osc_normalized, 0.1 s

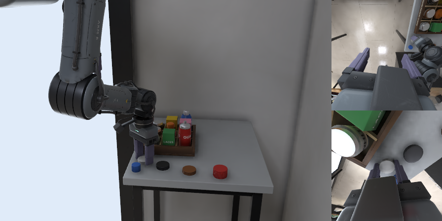R 316 -227 15, 0 0 -100, -53 -85 0, 43. L 320 -21 288, 0 0 -100, 0 -100 0, 94. Base. Camera -601 -572 555, 90 26 -35, 28 -96 0

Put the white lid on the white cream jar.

[0.003, 0.001, 0.024, 0.000, 0.000, 0.000, 0.15, 0.000, 0.000, 0.000, 0.000, 0.000, 0.000, -1.00, 0.000, 0.000, 0.000]
